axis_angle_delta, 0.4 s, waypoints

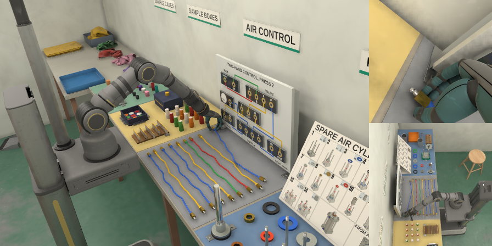R 613 80 12, -4 6 -100, 97 -25 -5, 20, tips 12 23 104, 17 55 105, 3 55 105. Base. Camera -108 -1256 881, 35 81 -48, 88 -45 -12

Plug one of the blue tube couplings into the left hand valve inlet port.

position: -0.2 0.0 -0.5; rotation: 0.10 0.99 0.14 0.5; gripper: 0.0; thumb: 0.0 0.7 0.0; index: 0.0 -0.6 0.0; middle: 0.0 -0.6 0.0
base: 0.0 0.0 0.0
